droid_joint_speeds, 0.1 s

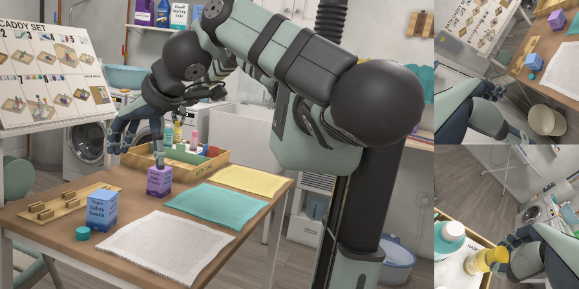R joints 129 53 -39 60 -17 -15 -7, 417 -731 139, 1 1 -100, 73 -68 0, 21, tips 13 21 104, 20 56 105, 4 55 105, -8 36 47. L joints 142 79 65 125 68 -17 -76, 409 275 285, 0 0 -100, -76 64 0, 81, tips 13 10 103, 18 -89 104, 3 -89 105, -11 -90 102. Torso joints 753. Base. Camera 309 889 480, -4 -97 -25, -99 1 12

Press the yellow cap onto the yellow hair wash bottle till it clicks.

[-0.03, 0.00, 0.03, 0.02, 0.01, 0.04, 0.00, 0.92, 0.000, 0.000, 0.000, 0.000, 0.000, 0.000, 0.000, 0.000, 0.000, 0.000, 0.000, 0.000, 0.00, 0.00, 0.00, 0.00, 0.00, 0.00, 0.00, 0.00, 0.000, 0.000, 0.000, 0.000, 0.000, 0.000, 0.000, 0.000, 0.000, 0.000, 0.000, 0.000, 0.000, 0.000, 0.000, 0.00]
